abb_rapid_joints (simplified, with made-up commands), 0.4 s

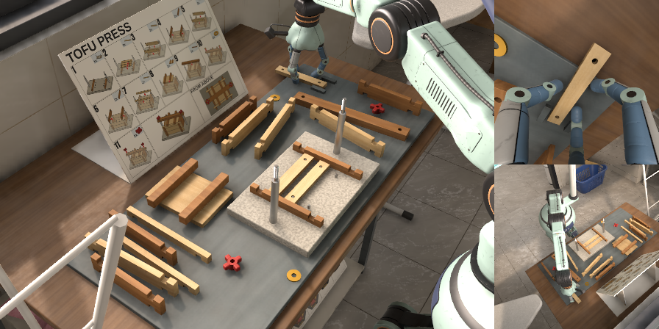R joints 29 58 37 6 75 57, 582 -336 27, 0 0 -100, 4 -100 0, 46, tips 0 -31 147, 27 16 147, -27 15 147. Torso joints 181. Base. Camera -28 767 848, 43 -60 -68, -81 -59 1
MoveAbsJ [29.3,58.4,37.4,5.6,74.6,57.3], v10, fine, tool0;
g_MoveTo 46.0;
Set_thumb [0.0,-30.9,146.8];
Set_index [27.1,15.7,146.7];
Set_middle [-26.7,15.4,146.5];
Set_torso [181.1];
Set_base [0.0,0.0,0.0];

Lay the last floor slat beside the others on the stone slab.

g_MoveTo 34.9;
Set_thumb [0.0,-23.9,146.8];
Set_index [22.2,12.7,146.7];
Set_middle [-22.7,13.4,146.5];
Set_base [-0.1,0.0,0.0];
